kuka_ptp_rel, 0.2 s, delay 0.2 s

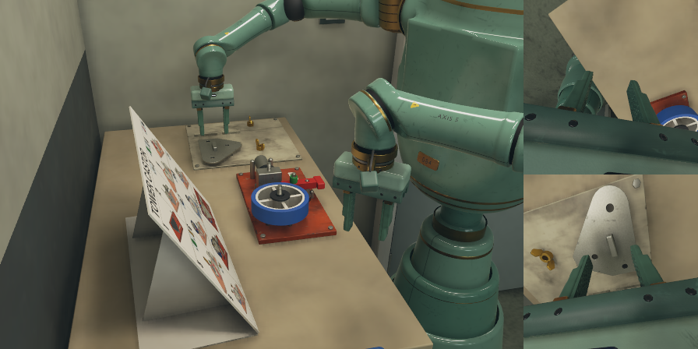R joints 85 73 -101 85 -115 84 -82, 433 -503 72, -1 0 -100, 94 -34 -1, 55. L joints 86 38 -88 105 117 -108 -45, 448 155 145, -1 0 -100, 54 -84 0, 49. Torso joints 389. Base. Camera 938 689 625, -42 -77 -47, -88 48 0

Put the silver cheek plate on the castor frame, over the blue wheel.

R: PTP_REL {A1 -0.08, A2 -0.07, A3 -0.02, A4 -0.18, A5 0.07, A6 -0.09, A7 -0.08}
L: PTP_REL {A1 -0.05, A2 -0.03, A3 0.03, A4 -0.17, A5 -0.01, A6 0.01, A7 -0.15}
